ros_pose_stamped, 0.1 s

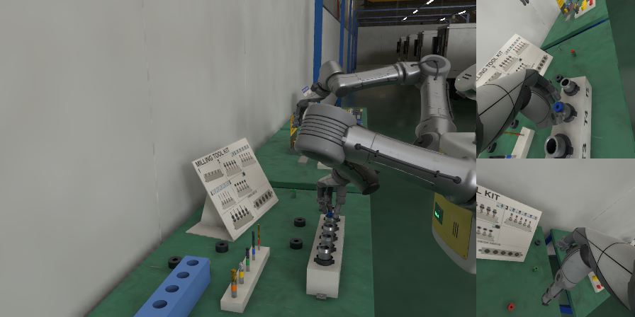R 432 -625 329, -1 0 -100, 66 -75 -1, 104, tips 9 -10 133, 25 112 135, 7 113 135, -11 113 131. L 380 -229 133, 3 -3 -100, -42 91 -4, 29, tips 15 -29 134, 25 -73 135, 7 -75 135, -11 -45 63. Base. Camera 553 1002 627, 9 -96 -25, -100 -9 -2
right_pose: {position: {x: 0.4320, y: -0.6246, z: 0.3295}, orientation: {x: -0.935, y: -0.353, z: 0.002, w: 0.002}}
right_gripper: {position: 0.1037}
right_thumb: {thumb_x: 0.0088, thumb_y: -0.0100, thumb_z: 0.1331}
right_index: {index_x: 0.0249, index_y: 0.1122, index_z: 0.1349}
right_middle: {middle_x: 0.0065, middle_y: 0.1127, middle_z: 0.1353}
right_ring: {ring_x: -0.0114, ring_y: 0.1131, ring_z: 0.1313}
left_pose: {position: {x: 0.3796, y: -0.2285, z: 0.1326}, orientation: {x: -0.213, y: 0.977, z: -0.016, w: 0.013}}
left_gripper: {position: 0.0288}
left_thumb: {thumb_x: 0.0150, thumb_y: -0.0287, thumb_z: 0.1341}
left_index: {index_x: 0.0254, index_y: -0.0729, index_z: 0.1348}
left_middle: {middle_x: 0.0067, middle_y: -0.0746, middle_z: 0.1351}
left_ring: {ring_x: -0.0108, ring_y: -0.0453, ring_z: 0.0632}
base: {forward: 0.0000, left: 0.0000, turn_left: 0.000}

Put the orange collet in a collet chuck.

left_gripper: {position: 0.0318}
left_thumb: {thumb_x: 0.0148, thumb_y: -0.0266, thumb_z: 0.1340}
left_index: {index_x: 0.0254, index_y: -0.0749, index_z: 0.1348}
left_middle: {middle_x: 0.0067, middle_y: -0.0748, middle_z: 0.1351}
left_ring: {ring_x: -0.0108, ring_y: -0.0433, ring_z: 0.0697}
